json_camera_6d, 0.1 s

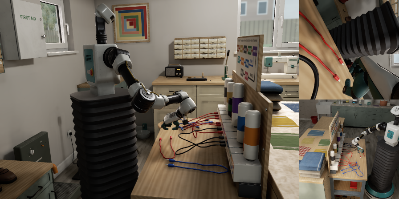R 128 188 1547, 7 72 69, -99 0 11, 11, tips 18 28 106, 18 65 108, 6 44 75, -10 41 67, -21 39 60. Base. Camera 593, -4 -97 -22
{"arm": {"position": [0.128, 0.188, 1.547], "rotation": [-0.081, 0.690, -0.720, -0.994, -0.003, 0.110], "gripper": 0.011, "thumb": [0.018, 0.028, 0.106], "index": [0.018, 0.065, 0.108], "middle": [0.006, 0.044, 0.075], "ring": [-0.010, 0.041, 0.067], "little": [-0.021, 0.039, 0.060]}, "base": [0.000, 0.000, 0.000]}

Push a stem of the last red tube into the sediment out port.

{"arm": {"position": [0.130, 0.189, 1.545], "rotation": [-0.082, 0.690, -0.719, -0.994, -0.003, 0.110], "gripper": 0.011, "thumb": [0.017, 0.029, 0.106], "index": [0.018, 0.065, 0.108], "middle": [0.007, 0.044, 0.075], "ring": [-0.010, 0.041, 0.067], "little": [-0.021, 0.039, 0.060]}, "base": [0.000, 0.000, 0.000]}
